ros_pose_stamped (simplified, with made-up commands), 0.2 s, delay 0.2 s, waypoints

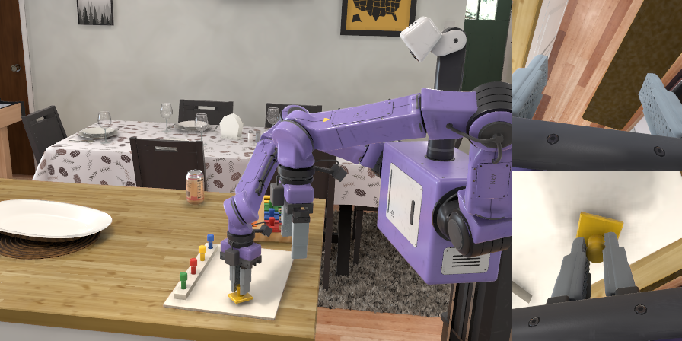R 511 -69 48, 0 0 -100, -73 69 0, 18. L 441 225 304, 0 0 -100, 0 100 0, 94. Base. Camera 659 1235 757, -13 -95 -29, -99 13 2
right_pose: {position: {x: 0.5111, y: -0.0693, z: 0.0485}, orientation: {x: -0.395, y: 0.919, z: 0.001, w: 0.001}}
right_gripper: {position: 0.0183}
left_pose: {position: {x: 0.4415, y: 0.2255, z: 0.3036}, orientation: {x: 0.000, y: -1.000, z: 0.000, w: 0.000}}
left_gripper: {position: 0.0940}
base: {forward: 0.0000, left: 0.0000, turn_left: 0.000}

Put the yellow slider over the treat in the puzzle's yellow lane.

right_pose: {position: {x: 0.4887, y: -0.1243, z: 0.1173}, orientation: {x: -0.396, y: 0.918, z: -0.002, w: 0.001}}
right_gripper: {position: 0.0003}
left_pose: {position: {x: 0.4409, y: 0.2253, z: 0.3038}, orientation: {x: 0.000, y: -1.000, z: 0.000, w: 0.000}}
base: {forward: -0.0001, left: 0.0000, turn_left: 0.000}
